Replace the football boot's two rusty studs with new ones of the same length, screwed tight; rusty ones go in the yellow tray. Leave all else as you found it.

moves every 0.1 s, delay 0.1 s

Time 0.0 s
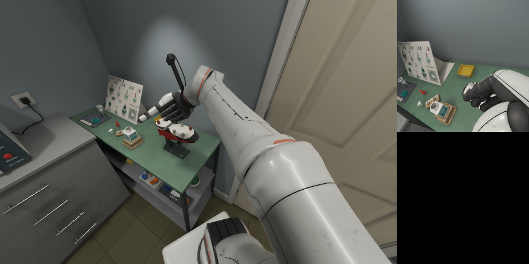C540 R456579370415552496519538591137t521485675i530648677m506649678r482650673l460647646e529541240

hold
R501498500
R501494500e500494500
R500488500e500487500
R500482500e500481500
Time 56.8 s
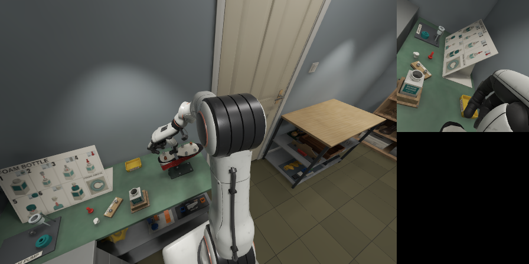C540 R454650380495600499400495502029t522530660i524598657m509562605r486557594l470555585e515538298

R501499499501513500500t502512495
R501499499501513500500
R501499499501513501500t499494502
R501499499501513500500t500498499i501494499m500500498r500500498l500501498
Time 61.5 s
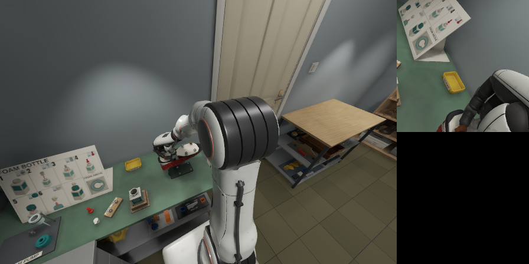C540 R454659380497600498409498541002t524549655i526579657m509564589r486560580l469559573e516537293

R500500499501498501500
R500500499503494502500
R500500499503486502500
R500500499502476502500
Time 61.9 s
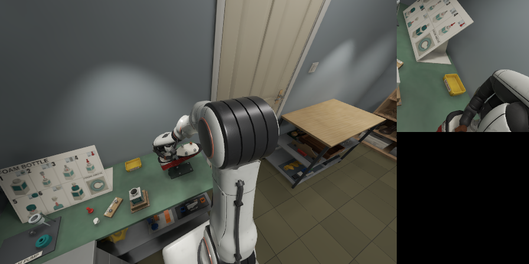C540 R454659380496600501405495531002t525548655i526579657m509564589r486560579l469559573e515537294

R499500500500469501500
R499500499499466500500
R499501499499465500500
R499501498499464500500
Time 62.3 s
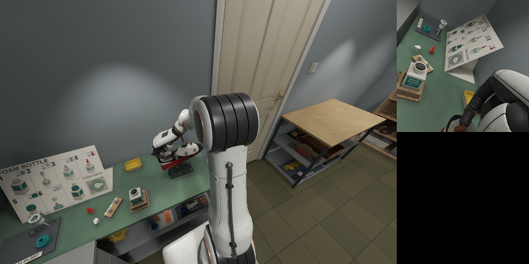C540 R453659380495600500401495484003t527548655i526579657m509564589r486560579l469559573e512541307

R499501498499463500500
R500501498498462500500
R500501498498465499500
R500501498499472499500
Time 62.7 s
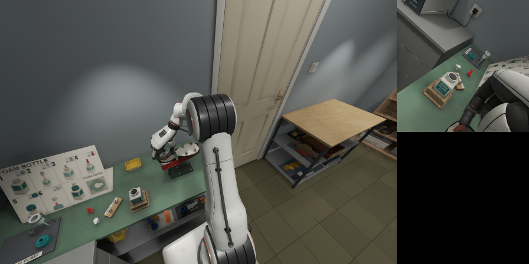C540 R453659379495600497424495435002t526549655i526579657m509564589r486560579l469559573e507549320

R500500498499481499500
R501499498t498508497r500501500l500500499
R501498498
R501496498499499500500t498507497
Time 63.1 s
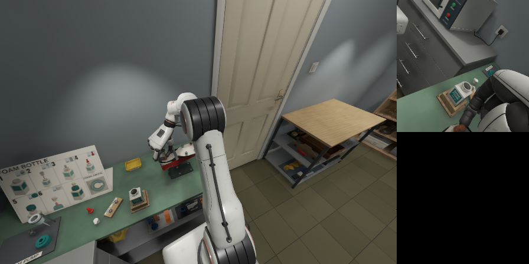C540 R453659379497600496436495423002t525548655i526579657m509564589r486561579l468559572e504552323

R501493499t499508496
R501491499500500500500
R500488499t500510495i502492496
R501488499
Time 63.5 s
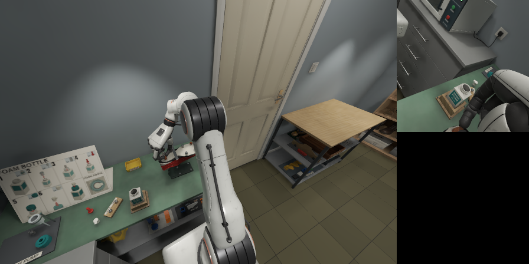C540 R453656379497600496437495423000t523552653i527576656m509564589r486561579l468559572e504551322

R501491500t502504499i501496498
Rt501502501i500498500
Rt500498503i499501503m499498517r500496514l502496513
Rt500502502
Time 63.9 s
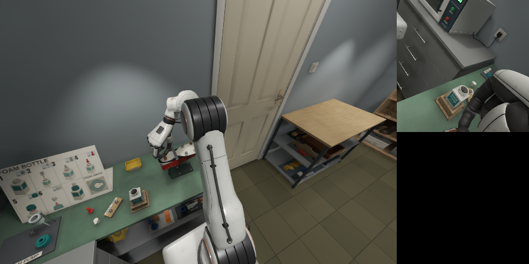C540 R453654379497600496437495423000t524555653i527574656m509562593r486559583l469557575e504551322

Rt500504501r500498511
Rt500496500i499508499
Rt500489500i498513499
Rt500486500i498514499
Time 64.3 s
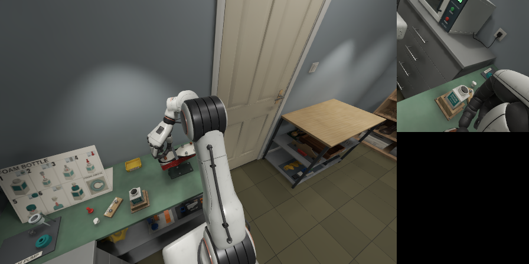C540 R453654379497600496437495423000t524551655i526582656m509562606r486557594l470555585e504551322

Rt500491500
hold
hold
hold
hold
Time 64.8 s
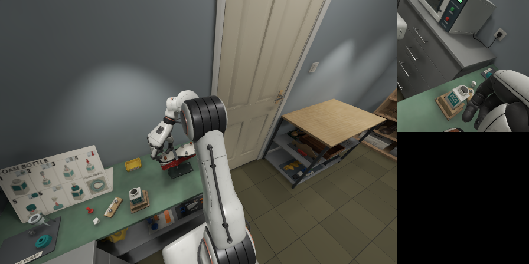C540 R453654379497600496437495423013t524542655i525591656m509562606r486557594l470555585e504551322

R501495499
R501488499
R501486499
R500492499
R500498499
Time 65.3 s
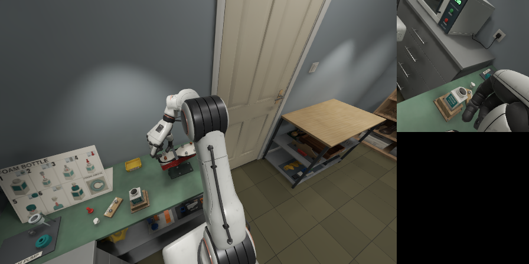C540 R453650379497600496437495423013t524542655i525591656m509562606r486557594l470555585e505550320

hold
hold
hold
R501499500500513500500
R502499500500527500500
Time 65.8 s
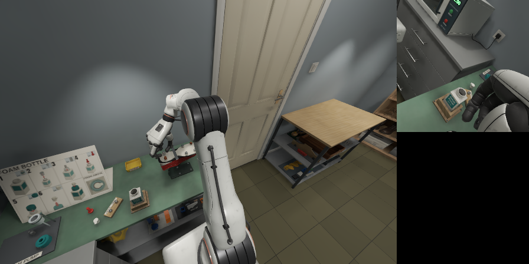C540 R453650379497600496435495424013t524542655i525591656m509562606r486557594l470555585e506549319

R503498500500537500500
R502498500501542501500
R502499500502544501500
R503499499502544500500
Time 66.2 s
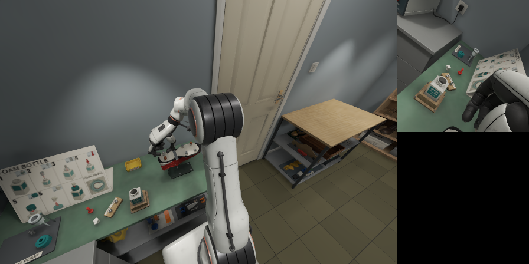C540 R453650380496600497405495471013t524542655i525591656m509562606r486557594l470555585e513541305

R503498499501542500500
R503498499501539500500
R502499499501532499500
R501499499499526497500
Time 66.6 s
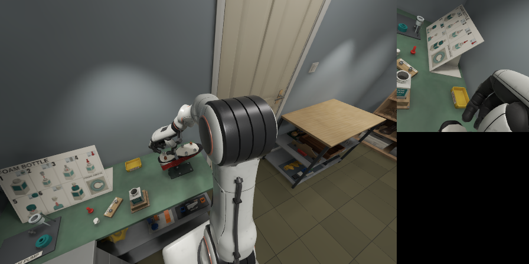C540 R454650380496600499404496529013t524542655i525591656m509562606r486557594l470555585e517536289

R501499499496520495500
R501499500494516494500
R501499500495514494500
R500499500496514494500
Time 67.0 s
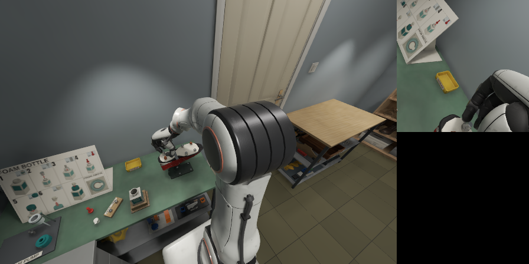C540 R454650380502600492417506555013t524542655i525591656m509562606r486557594l470555585e517535286

R500499500498515495500
R501499499500515496500
R501499499501515496500
R501499499501515497500
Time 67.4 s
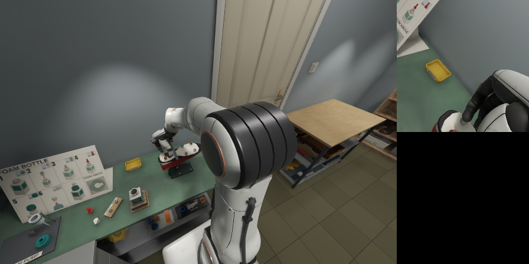C540 R455650379506599488432513572013t524542655i525591656m509562606r486557594l470555585e517535284

R501499499501514497500
R501499499502514497500
R501499498502514497500
R501499498502514498500
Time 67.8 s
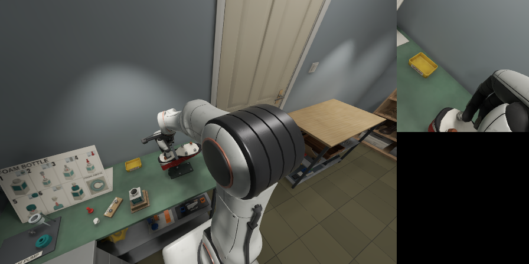C540 R455650379507599488450514585013t524542655i525591656m509562606r486557594l470555585e518535281

R501499499503514498500
R501500499503515498500
R501500499503516498500
R501499499504516498500
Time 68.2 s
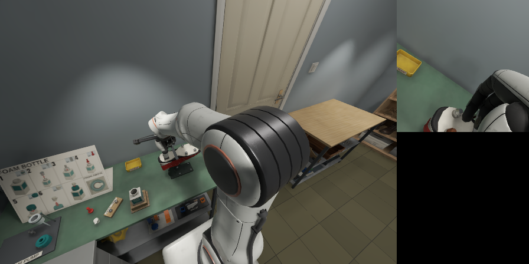C540 R455650379507599490473511596013t524542655i525591656m509562606r486557594l470555585e518535280

R501499498505516500500
R501500498506516501500
R501500498508516502500
R501499499509516503500
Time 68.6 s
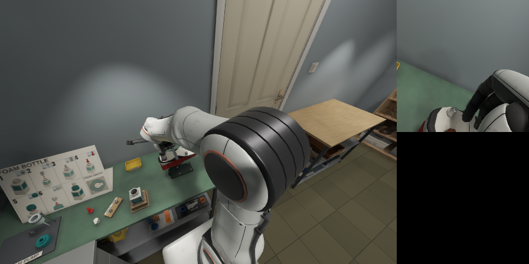C540 R455650379505600497494504600013t524542655i525591656m509562606r486557594l470555585e518535279

R501499498507520503500
R501500498505526502500
R500501499502533501500
R500500499500538500500
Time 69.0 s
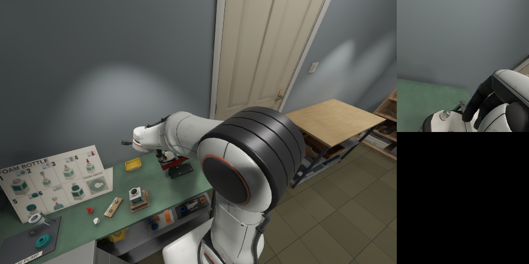C540 R455649379501600506528494596013t524542655i525591656m509562606r486557594l470555585e513535282

R500500498499541499500
R500501497499543499500
R499501498499545499500
R499501498499546499500
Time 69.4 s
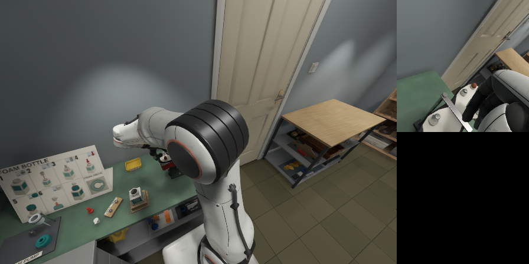C540 R455649378503600505578494562013t524542655i525591656m509562606r486557594l470555585e498540294

R499502498498546500500
R500502498498546500500
R499501498498545500500
R499501498498543500500
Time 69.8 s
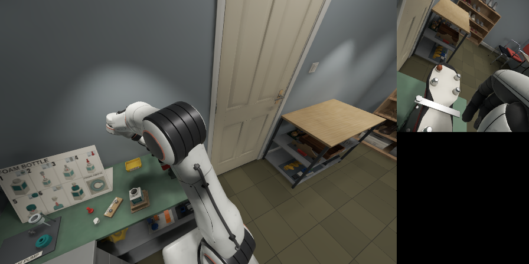C540 R455649377506600502600494498013t524542655i525591656m509562606r486557594l470555585e487549308

R499501499499536501500
R500501500499527501500
R500500499498515501500
hold
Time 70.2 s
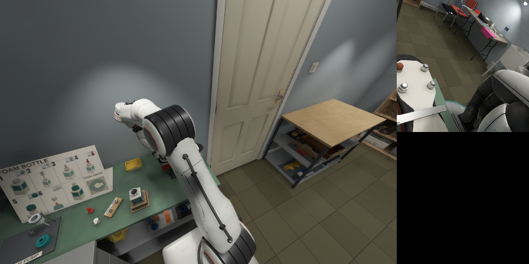C540 R454650377506600498587494452013t524542655i525591656m509562606r486557594l470555585e484555317

hold
hold
R503504500
R504510500
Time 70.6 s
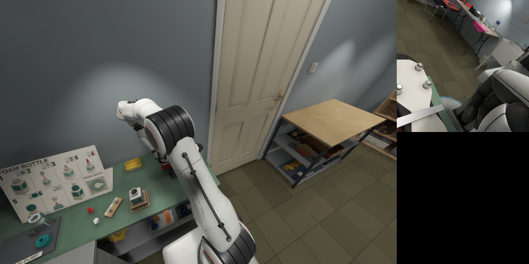C540 R454650377505600497587494451013t524542655i525591656m509562606r486557594l470555585e484556317

R503514500
R502514500
R501513499
R501511499
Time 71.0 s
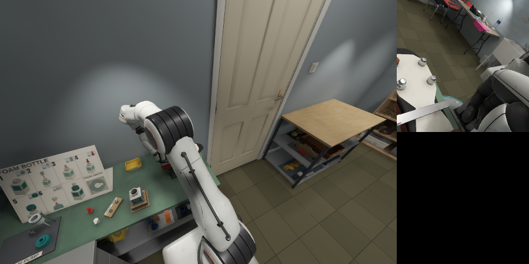C540 R455657377505600497587494451013t524542655i525591656m509562606r486557594l470555585e483557318

R501508499
R501505500
hold
hold
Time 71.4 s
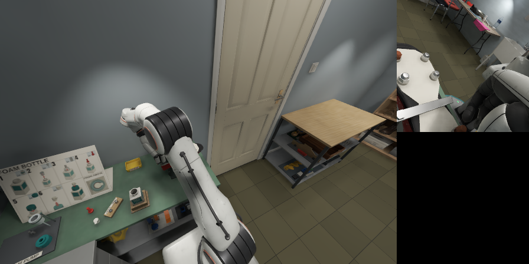C540 R455660377505600497587494451013t524542655i525591656m509562606r486557594l470555585e483558319

Rt500505500i500498500
Rt500508500i500495500
Rt500506500
Ri500495500
Rt500497500i500495500
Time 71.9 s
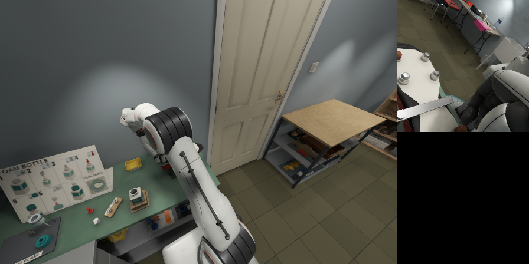C540 R455659377505600497587494451006t524548655i525587657m509562605r486557594l470555585e483558319

Ri500495500
Ri500495500
Ri501495500
Ri501494500
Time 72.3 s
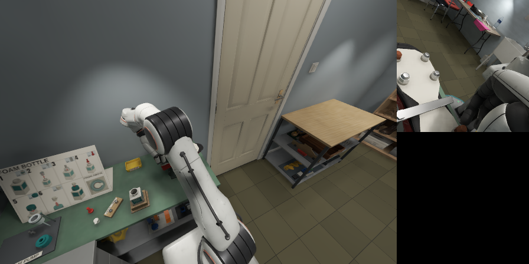C540 R455659377505600497587494451006t524545655i526582657m509562605r486557594l470555585e483558319

Ri501494500
Rt500502499i500499499
Rt501505499i501498498m500500499r500500499l500500499
Rt501507498i501495497m500500496r500500496l500500496
Rt501508497i501493496m500500495l501500496
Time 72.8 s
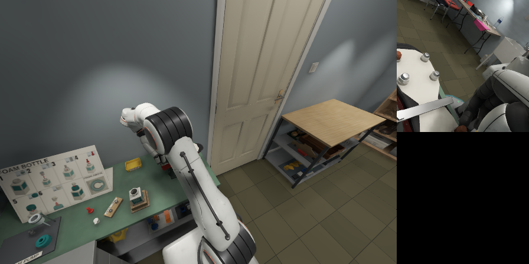C540 R455659377505600497587494451002t524547654i527579657m509562605r486557593l470555584e483558319

Rt501506498m500500495r500500496l501501496
Rt500504498i500495497m500500495r500500496l501501496
Rm500500496r500500496
Rt501504498i501495497m500500496r500501496l500501497
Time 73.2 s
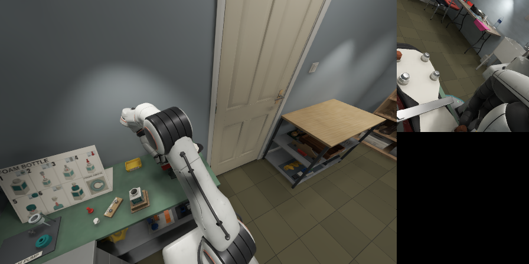C540 R455659377505600497587494451001t524548654i526578657m509562598r486557587l470556579e483558319

Rm500500496r500501497l500501497
hold
Rm500501498r499502498l500501498
hold
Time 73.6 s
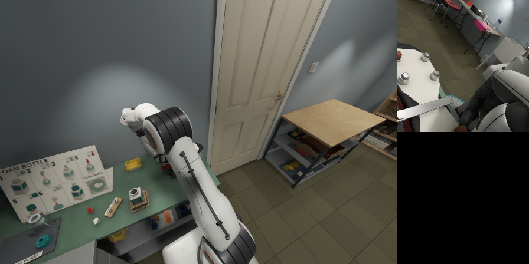C540 R455659377505600497587494451002t524548654i526578657m509563593r486559583l469558575e483558319

hold
R502499499501485500500
R502499499500470500500
R503499499500460500500
R503499500500455500500t499507498i501493497m500500499r500501499
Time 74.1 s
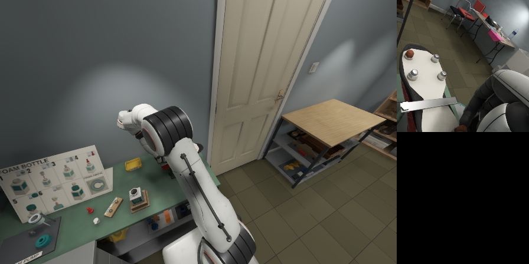C540 R455659377505600499597494478002t526547654i526578656m509563593r485559583l469558574e484552312

R503500500500454500500
R502500501500454500500
R502500502501454500500
R501500502501455500500
